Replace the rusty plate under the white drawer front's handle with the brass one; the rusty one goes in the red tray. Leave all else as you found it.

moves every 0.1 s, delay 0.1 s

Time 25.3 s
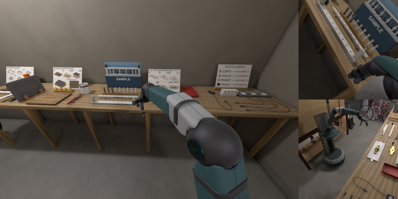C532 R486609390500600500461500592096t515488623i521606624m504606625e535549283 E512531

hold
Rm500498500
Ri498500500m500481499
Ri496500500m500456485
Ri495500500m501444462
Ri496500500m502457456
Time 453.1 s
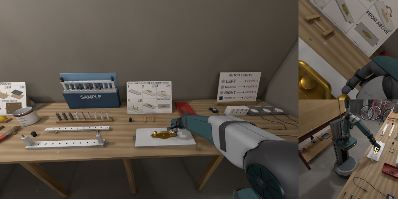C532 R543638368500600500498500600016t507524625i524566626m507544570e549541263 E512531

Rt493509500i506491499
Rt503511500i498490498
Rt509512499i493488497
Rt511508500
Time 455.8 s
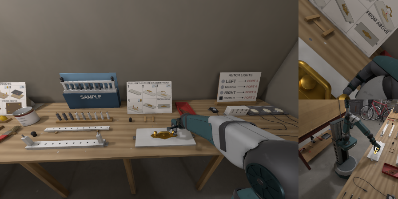C532 R543638368500600500498500600013t515526625i515565626m506543574e549541263 E512531

Rt500502499i500497499
Rt501507498i501493498m500500498
Rt501511497i502489496m500500497
Rt501513497i502488496
Rt501513497i502488496m500500497
Rm500500497
Rm500500497
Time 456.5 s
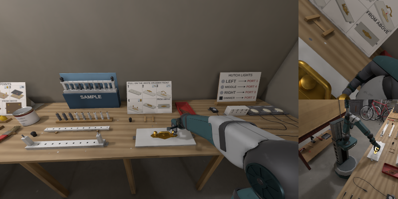C532 R543639368500600500498500600011t515527624i516563625m506544571e549541263 E512531

Rt501512497i501489497m500500497
Rt501508498i501493498m500500497
Rt500506499i500495499m500500497
Rm500500497
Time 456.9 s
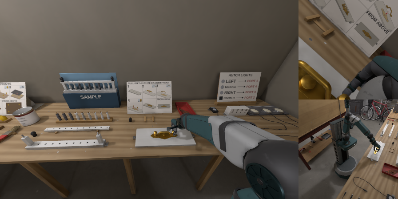C532 R543639368500600500498500600012t515527624i515563625m506544567e549541263 E512531

hold
Rt501506499
hold
hold
Rt501507498i501493498
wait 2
Rt500508498i501493498
hold
Ri501492498m500501499
Rt501508498
Rt501513497i502487497m500500501
Rt501504499i501497499m500499502
Rt500495500i500505500m500499503
Rt497495500i502505500m500500503
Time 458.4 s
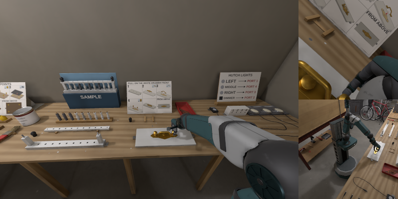C532 R543638368500600500498500600013t515526624i516564626m506544566e549541263 E512531

Rt491498500i507502500m500500503
Rt486503500i513497500
Rt485507500i514493500m500500502
Rt491508500i509492500m500500502
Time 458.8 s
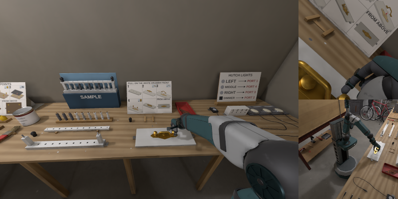C532 R543638368500600500498500600015t504525624i525565626m506544569e549541263 E512531

Rt500510500i501490499
Rt508513499i494488497
Rt511513499i493487496m500500501
Rt512508499i495492497
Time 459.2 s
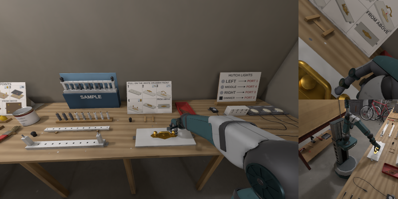C532 R543638368500600500498500600002t500533624i529556625m506544571e549541263 E512531

Ri495492497
Rt512507499i494493497
Rt512508498i493493496
Rt513509498m500500501
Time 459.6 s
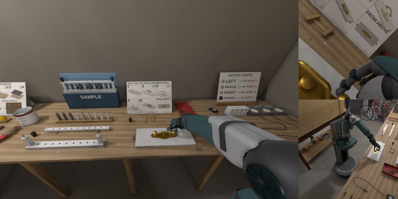C532 R543638368500600500498500600005t503531625i526558626m506544571e549541263 E512531

Rt513511497i494491496
Rt513512496i495490496
Ri495489496
Rt509514496
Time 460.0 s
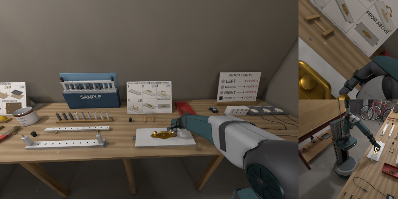C532 R543639368500600500498500600010t511527625i518562626m506544572e549541263 E512531

Rt503499500i498503500
Rt501496500i499505500
Rt500496500i501505500
Rt495497500i506503500
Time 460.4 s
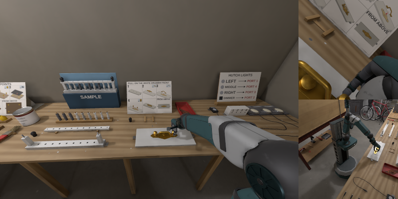C532 R543638368500600500498500600015t514525625i515565626m506544572e549541263 E512531

Rt488502500i511499500
Rt485506500i514494500
Rt488508500i511492500
Rt496509499i504491499
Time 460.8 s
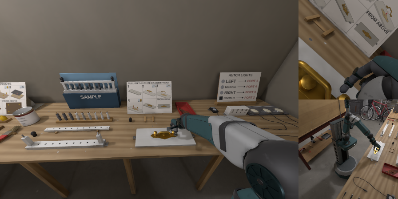C532 R543638368500600500498500600011t500527625i530562626m506544572e549541263 E512531

Rt505512499i497489498
Rt510513498i493487496
Rt512508499i494491497
hold
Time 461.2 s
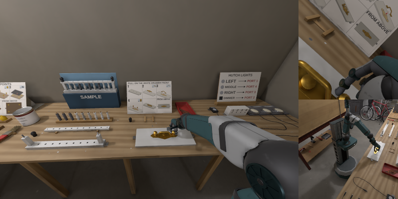C532 R543639368500600500498500600001t501533624i528555625m506544572e549541263 E512531

Rt512507499i495493497
Ri494493497
Rt512509498i493493496
Rt513510497
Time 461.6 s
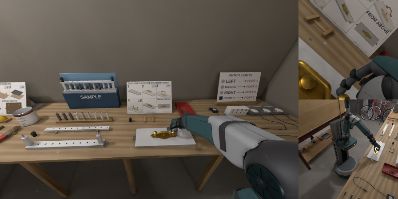C532 R543638368500600500498500600006t504530625i525558626m506544572e549541263 E512531

Rt513511497i495491496
Rt512513496i496490496
Ri496489496
Rt505499500i496502500
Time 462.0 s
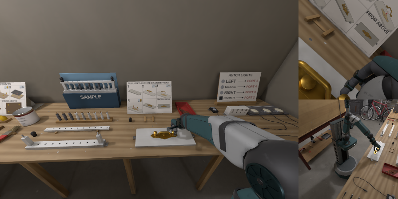C532 R543639368500600500498500600011t511527625i518562625m506544572e549541263 E512531

Rt503497500i498505500
Rt502496500i500505500
Rt497497500i503504500
Rt491500499i509500500
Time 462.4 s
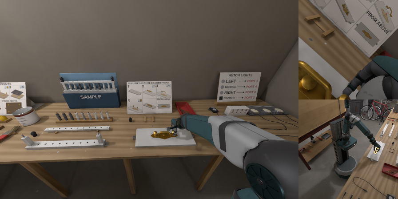C532 R543638368500600500498500600016t515524625i516566625m506544572e549541263 E512531

Rt485504500i513496500
Rt486507500i514493500
Rt492509500i507492500
Rt502511500i499490499
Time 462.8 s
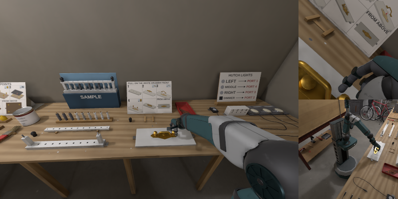C532 R543638368500600500498500600011t499527625i530563626m506544572e549541263 E512531

Rt509513499i493487497
Rt511512498i493487496
Rt511508499i495492497
Rt512507499
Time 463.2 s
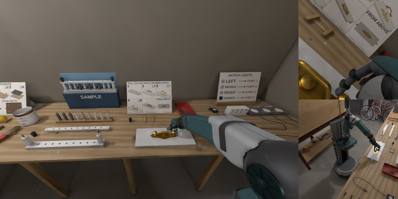C532 R543638368500600500498500600002t501533624i528556625m506544572e549541263 E512531

Ri494493497
Rt513508498i494493496
Rt514509498i493493496
Rt515510497i494492496
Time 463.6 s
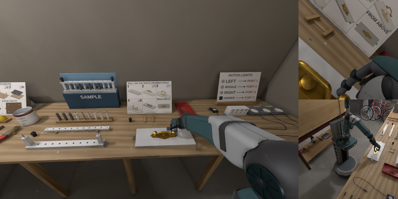C532 R543639368500600500498500600006t502531624i524558625m506544572e549541263 E512531

Rt515511497i495491496
Ri496490497
Rt513513497
Rt508497500i497504500
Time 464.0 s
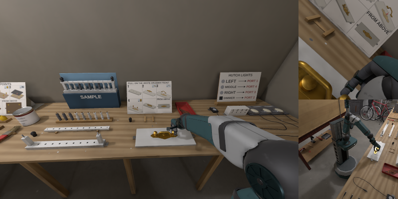C532 R542639368500600500497500600010t507528624i517561625m506544572e549541263 E512531

Rt507495500i498506500
Rt504495500i501506500
Rt494498500i506503500
Rt488503500i512498500
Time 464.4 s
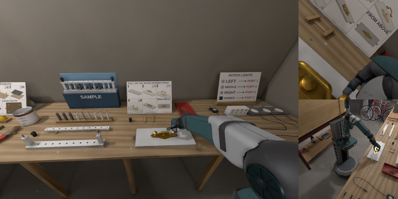C532 R543638368500600500498500600017t514523624i516567626m506544572e549541263 E512531

Rt485507500i514493500
Rt489509500i510492500
Rt498510500i502491499
Rt506512499i495488497
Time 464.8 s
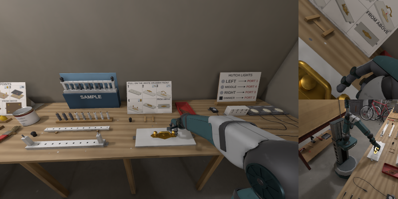C532 R543638368500600500498500600008t498529624i531561626m506544572e549541263 E512531

Rt511513499i493487496
Rt512508499i495492497
Ri495492497
Rt512507499i494493497
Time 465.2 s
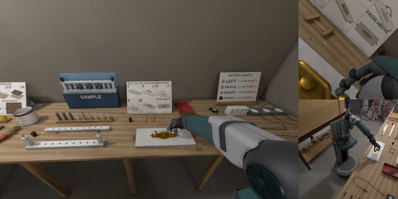C532 R543638368500600500498500600001t501534624i528556625m506544572e549541263 E512531

Rt512507499
Rt514507498i494493496
Rt515508498i494493496
Rt516508498i494492497
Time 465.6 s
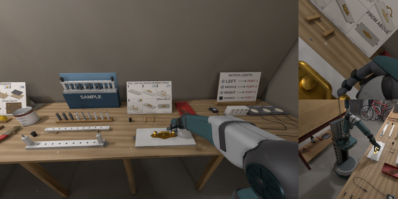C532 R542639368500600500497500600006t502530624i523558625m506544572e549541263 E512531

Rt516511497i495492497
Ri496491497
Rt510498500i496504500
Rt505495500i497507500
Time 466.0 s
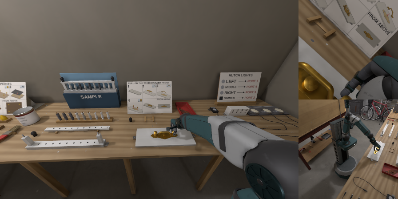C532 R542639368500600500497500600009t514528624i517560625m506544572e549541263 E512531

Ri499508500
Rt495497500i504504500
Rt489501500i510500500
Rt485505500i514495500
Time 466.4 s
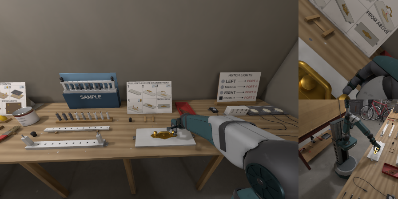C532 R543638368500600500498500600017t508524624i522567625m506544572e549541263 E512531

Rt486508500i512493500
Rt494509500i505491500
Rt504511500i498489499
Rt510513499i493487497
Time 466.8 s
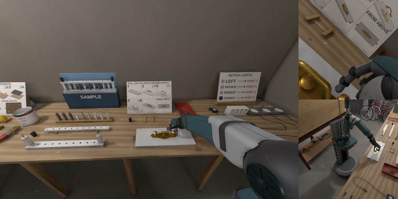C532 R543638368500600500498500600004t499532624i530558625m506544572e549541263 E512531

Rt512508500
hold
Rt512507499i495493497
Rt512508498i494493496
Rt513508498i493493496
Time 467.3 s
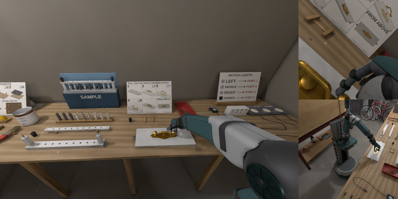C532 R543639368500600500497500600003t501533624i526557625m506544572e549541263 E512531

Rt515508498i494493496
Rt516509498i494492497
Rt517510498i495492497
Rt517511498
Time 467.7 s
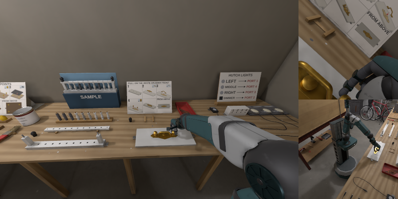C532 R542639368500600500497500600007t501530623i520559625m506544572e549541263 E512531

Rt514511498
Rt512506499i498496498
Rt508498500i497504500
Rt505495500i497508500
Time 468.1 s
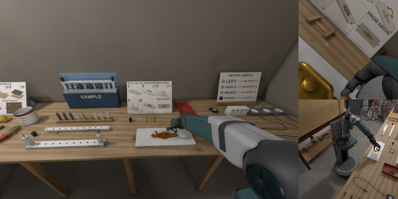C532 R542639368500600500497500600011t511527624i517562625m506544572e549541263 E512531

hold
hold
hold
Rt501499500
Rt500501500
